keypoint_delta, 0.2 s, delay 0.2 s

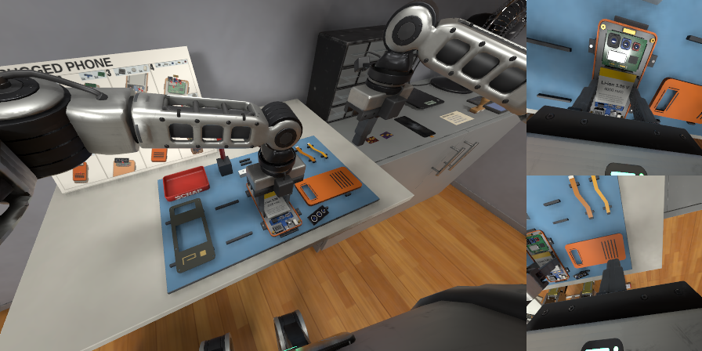R 223 269 361, 0 100 0, 91 0 41, 0. L 25 380 265, 0 100 0, 92 0 40, 57. Base. Head -15 47. Camera 409, 0 74 68, 100 0 0

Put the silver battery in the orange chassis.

R500500500496500498504500502 L500500500514500505486500493 B500500500 E499500
